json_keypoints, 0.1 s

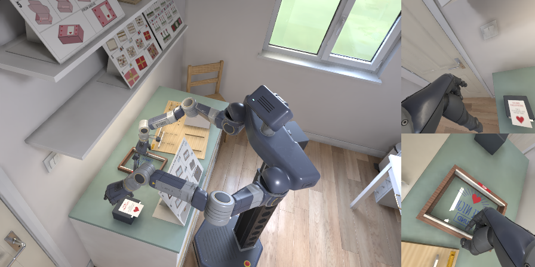R 511 -476 67, -33 -43 -84, 58 61 -54, 9, tips 15 30 125, 16 64 126, 6 44 74, -10 40 66, -22 39 59. L 692 42 403, 1 -14 -99, -100 8 -2, 64, tips 15 7 125, 15 -101 125, 6 -44 74, -9 -40 66, -21 -40 60. Base. Camera 611 697 1422, -25 -66 -70, -96 27 9
{"right": {"points": [550.5, -425.0, 168.2, 502.4, -484.9, 74.8, 519.2, -467.3, 59.4], "thumb": [15.2, 30.0, 124.6], "index": [15.5, 63.6, 125.6], "middle": [5.9, 43.8, 74.1], "ring": [-9.9, 39.8, 65.9], "little": [-21.7, 39.1, 59.2]}, "left": {"points": [691.6, 59.1, 521.8, 650.3, 45.7, 402.2, 734.1, 39.2, 403.6], "thumb": [15.0, 6.9, 124.6], "index": [15.2, -100.7, 125.3], "middle": [6.3, -43.6, 74.3], "ring": [-9.5, -40.3, 66.5], "little": [-21.2, -39.5, 59.6]}, "base": [0.0, 0.0, 0.000]}

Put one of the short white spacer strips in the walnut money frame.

{"right": {"points": [551.2, -429.2, 177.4, 501.1, -478.9, 79.3, 520.8, -463.2, 65.4], "thumb": [15.1, 30.1, 124.5], "index": [15.1, 63.1, 125.4], "middle": [5.9, 43.8, 74.3], "ring": [-10.0, 39.8, 66.0], "little": [-21.5, 39.1, 59.2]}, "left": {"points": [691.3, 59.0, 522.0, 650.3, 45.5, 402.5, 733.6, 39.1, 403.9], "thumb": [15.7, 6.9, 124.3], "index": [15.2, -100.7, 125.5], "middle": [6.3, -43.7, 74.6], "little": [-21.1, -39.6, 59.7]}}
